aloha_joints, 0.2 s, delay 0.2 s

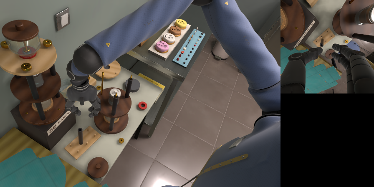R joints 123 -3 -119 93 -60 33 -45, 701 191 1015, -3 -5 -100, -64 -77 6, 29, tips 0 -26 177, 15 25 178, -15 25 178. Torso joints 648. Camera 298 517 1816, 29 -56 -77, -75 -64 18
[2.144, -0.059, -2.079, 1.628, -1.049, 0.574, -0.779, 0.19, 0.000, -0.026, 0.177, 0.015, 0.025, 0.178, -0.015, 0.025, 0.178, 0.648]

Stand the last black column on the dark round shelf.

[2.050, -0.120, -2.105, 1.578, -1.011, 0.502, -0.747, 0.19, 0.000, -0.026, 0.177, 0.015, 0.025, 0.178, -0.015, 0.025, 0.178, 0.649]
